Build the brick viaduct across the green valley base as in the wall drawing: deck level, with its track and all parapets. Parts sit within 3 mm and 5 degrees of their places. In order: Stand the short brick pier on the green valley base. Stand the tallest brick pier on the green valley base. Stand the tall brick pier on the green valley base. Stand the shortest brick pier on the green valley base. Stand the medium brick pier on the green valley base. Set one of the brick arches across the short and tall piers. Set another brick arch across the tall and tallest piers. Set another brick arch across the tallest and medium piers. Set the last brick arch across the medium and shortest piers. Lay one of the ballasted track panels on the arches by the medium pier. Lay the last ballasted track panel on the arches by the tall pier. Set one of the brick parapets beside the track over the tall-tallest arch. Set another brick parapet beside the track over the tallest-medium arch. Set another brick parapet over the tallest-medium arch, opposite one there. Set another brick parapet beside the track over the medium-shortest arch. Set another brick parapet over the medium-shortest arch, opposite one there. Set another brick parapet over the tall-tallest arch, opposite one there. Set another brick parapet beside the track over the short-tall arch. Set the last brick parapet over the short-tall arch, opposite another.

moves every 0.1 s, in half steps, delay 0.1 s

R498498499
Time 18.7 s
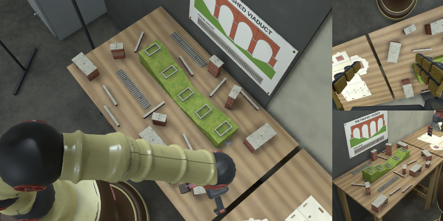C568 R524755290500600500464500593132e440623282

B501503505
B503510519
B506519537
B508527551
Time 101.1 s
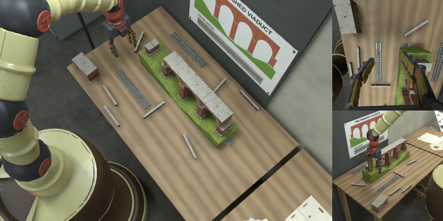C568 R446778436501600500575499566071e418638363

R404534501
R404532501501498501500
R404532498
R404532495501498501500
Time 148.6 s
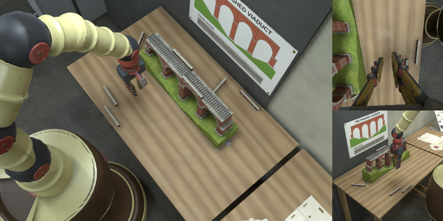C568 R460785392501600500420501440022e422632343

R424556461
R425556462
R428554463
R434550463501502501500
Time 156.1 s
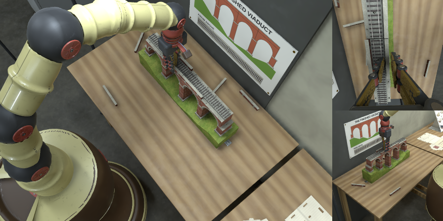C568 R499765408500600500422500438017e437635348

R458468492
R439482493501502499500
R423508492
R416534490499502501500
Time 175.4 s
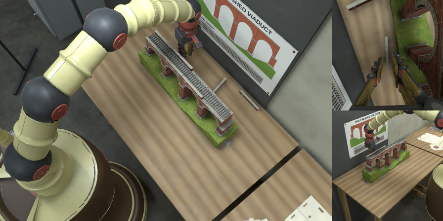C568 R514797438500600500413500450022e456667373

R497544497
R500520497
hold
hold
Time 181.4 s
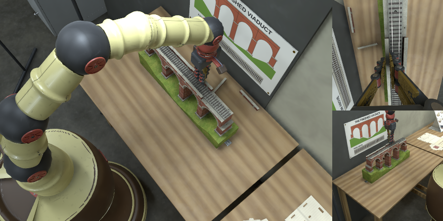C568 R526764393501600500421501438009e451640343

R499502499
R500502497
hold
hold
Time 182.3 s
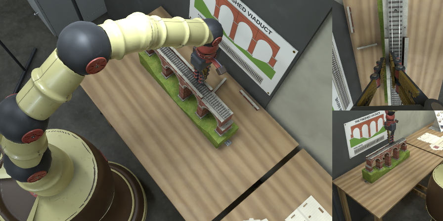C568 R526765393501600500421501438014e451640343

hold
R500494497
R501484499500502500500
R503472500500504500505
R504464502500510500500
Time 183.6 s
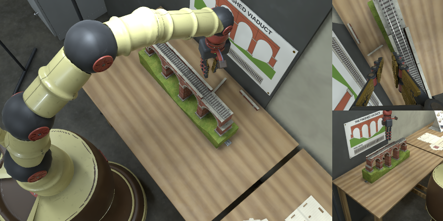C568 R533758398500600501403500475022e454642345

R519516512500536500500
R521532514500534500500
R521546514501534499500
R519556512501536499500
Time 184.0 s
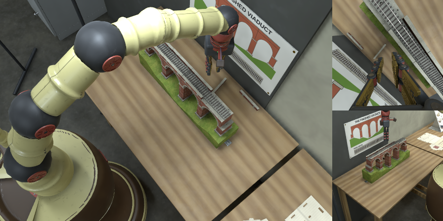C568 R537762401500600500400500502022e458647348

R518560511500536500500
R519560512499536499500
R519562512500536497500
R519562512501536499500
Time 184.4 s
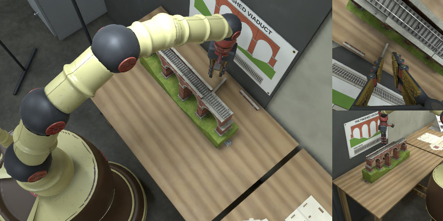C568 R542776405500600500404500529022e465656353

R518562511501536499500
R519562512501534499500
R516564512501532499500
R512568508501526499500
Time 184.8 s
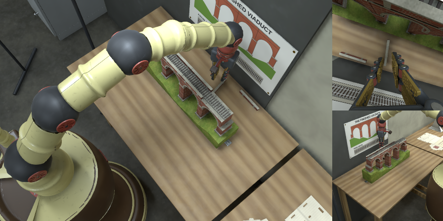C568 R546790408500600500416500554022e471667357

R508568503501518499500
R504558502501510499500
R500540500
R499518499
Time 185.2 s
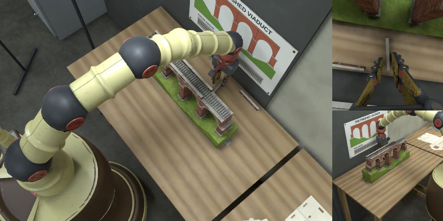C568 R549805410500600500425500566022e475678360

hold
hold
R499496499
R499500499
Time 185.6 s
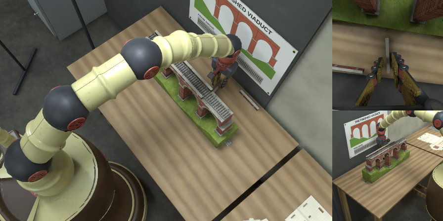C568 R549808410500600500425500566022e476680360

R499506499
R499514499
R499522499
R499526499
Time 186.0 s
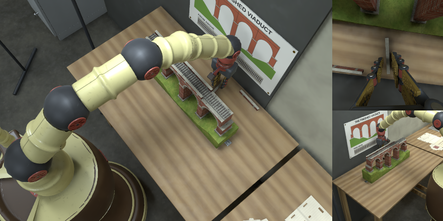C568 R549810410500600500425500566022e476681360

R499520499
R499510499
hold
R497498497
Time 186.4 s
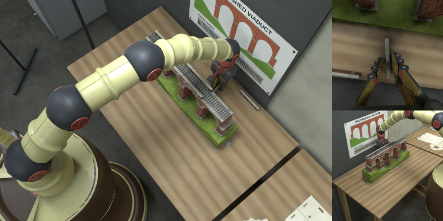C568 R549815410500600500425500566022e477684361

R499496496500500500478
hold
hold
R499498499
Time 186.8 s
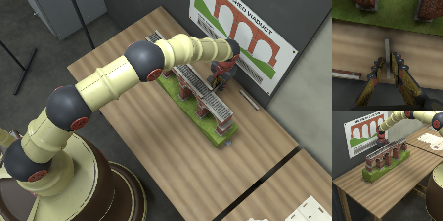C568 R549815410500600500425500566022e477684361

hold
hold
hold
hold
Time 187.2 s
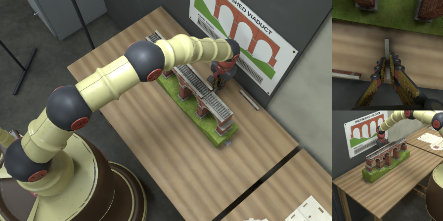C568 R549815410500600500425500566010e477685361

R499496499
hold
R499492499
R499478499
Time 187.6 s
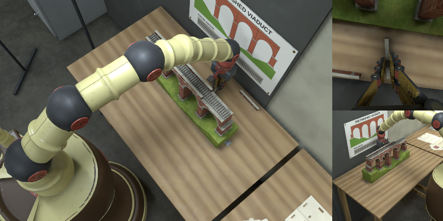C568 R549815410500600500425500566009e477685361

R497458497
R497434494500496500500
R498418489500492500500
R498412483500484500500
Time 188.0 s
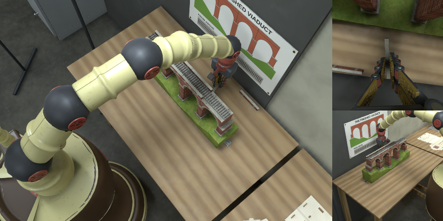C568 R549807409500600500424500565009e475679360

R496416474499476501500
R496420466499470501500
R496422463499466501500
R495424462500464500500
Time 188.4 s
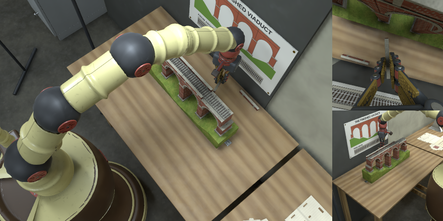C568 R548789404501600500414500551009e471666354

R495424462500462500500
R495424462499464501500
R495426464499464501500
R496430463499464501500
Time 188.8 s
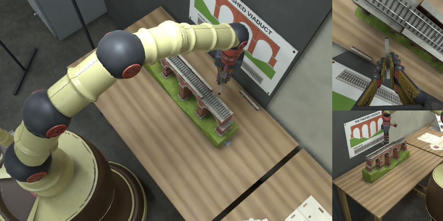C568 R547773396501600501403501526009e466655348

R495438462499464501500
R495454462500464500500
R493470463500464500500
R493482463499464501500
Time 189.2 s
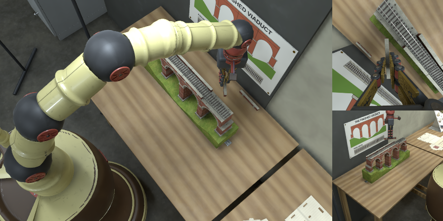C568 R547761388501600501400501499009e462647342

R495488462500464500500
R495490462500464500500
R493490463500464500500
R493490463499464499500
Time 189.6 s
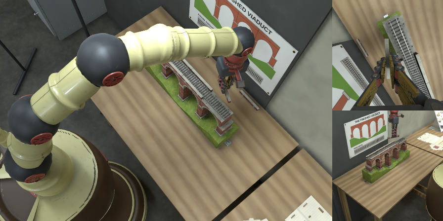C568 R546759380500600501404501472009e460643337

R493494463497464500500
R494498467499468501500
R494504470500472500500
R495510477500480500500
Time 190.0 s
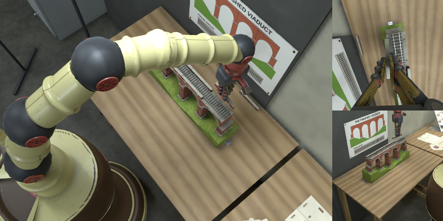C568 R545758373500600500415501448009e459641334

R496510487500488500500
R497504494500494500500
hold
R497496500
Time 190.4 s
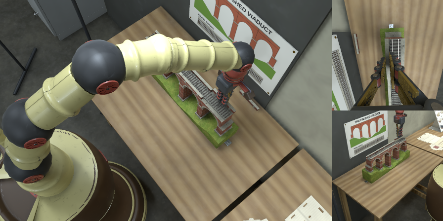C568 R545760369500600500421500438009e459641332

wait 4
R497496500
hold
hold
R494506503
R491514505
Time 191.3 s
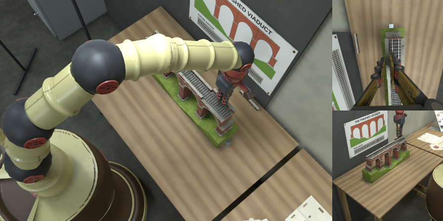C568 R545760370500600501421501439009e459641332

R493514504
R496510501
R496506498
R496504498
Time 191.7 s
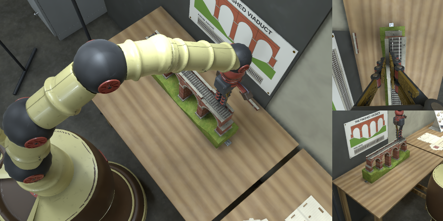C568 R544764370500600500421501439009e460642333

R497502500
R497502500
hold
R499498499
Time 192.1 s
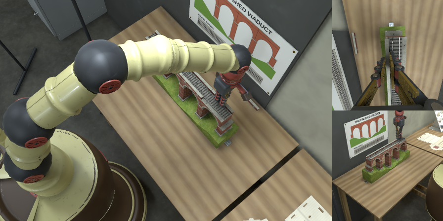C568 R544765370500600500421501439009e460643333

hold
hold
R497498500500500500510
R497498500500500500508
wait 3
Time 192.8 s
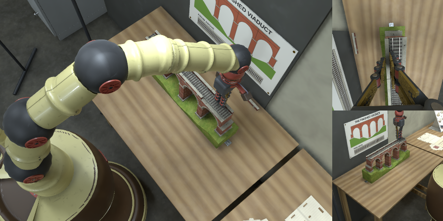C568 R544765370500600500421501439012e460643333

hold
R497496497
R499482499
R503468503501500499500
